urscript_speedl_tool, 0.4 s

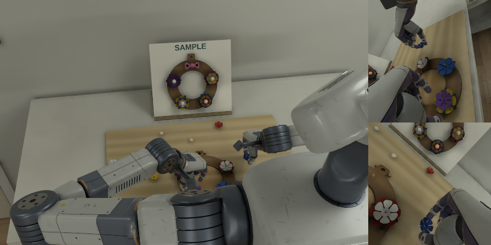R 236 953 792, -1 100 0, -22 -1 98, 13, tips 15 27 125, 15 67 125, 7 43 71, -10 40 63, -22 40 57. L 53 936 667, 0 100 0, -77 0 -64, 28, tips 15 -17 125, 15 -76 125, 6 -43 74, -10 -40 66, -21 -39 59. Base. Camera 1006, 2 71 70, 100 -3 0

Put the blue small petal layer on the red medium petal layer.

speedl(in_tool([0.199, -0.001, -0.066, 0.01, -0.01, -0.42]), a=5) # right
rq_move(255) # right
set_thumb([0.000, 0.000, 0.000]) # right
set_index([0.000, 0.000, 0.000]) # right
set_middle([0.000, 0.000, 0.000]) # right
set_ring([0.000, 0.000, 0.000]) # right
set_little([0.000, 0.000, 0.000]) # right
speedl(in_tool([-0.200, 0.099, -0.019, 0.00, -0.01, 0.06]), a=5) # left
rq_move(182) # left
set_thumb([0.000, 0.000, 0.000]) # left
set_index([0.000, 0.000, 0.000]) # left
set_middle([0.000, 0.000, 0.000]) # left
set_ring([0.000, 0.000, 0.000]) # left
set_little([0.000, 0.000, 0.000]) # left
set_base([0.000, 0.000, 0.000])
